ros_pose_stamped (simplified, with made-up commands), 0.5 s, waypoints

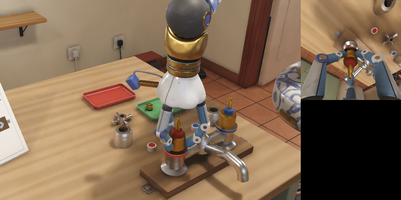R 605 92 96, 1 0 -100, -92 -38 -1, 29, tips 0 -23 147, 19 11 146, -21 12 146. Camera 970 632 556, -42 -76 -50, -88 47 4
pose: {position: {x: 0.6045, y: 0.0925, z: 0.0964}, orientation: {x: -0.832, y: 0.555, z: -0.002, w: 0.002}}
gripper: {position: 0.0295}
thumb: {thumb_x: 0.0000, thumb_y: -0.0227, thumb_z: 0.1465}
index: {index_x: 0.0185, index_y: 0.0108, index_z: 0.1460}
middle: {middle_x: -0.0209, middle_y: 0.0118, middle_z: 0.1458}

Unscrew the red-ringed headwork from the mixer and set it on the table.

pose: {position: {x: 0.6044, y: 0.0926, z: 0.0964}, orientation: {x: -0.726, y: 0.688, z: -0.003, w: 0.002}}
gripper: {position: 0.0350}
thumb: {thumb_x: 0.0000, thumb_y: -0.0261, thumb_z: 0.1470}
index: {index_x: 0.0211, index_y: 0.0127, index_z: 0.1466}
middle: {middle_x: -0.0236, middle_y: 0.0137, middle_z: 0.1462}
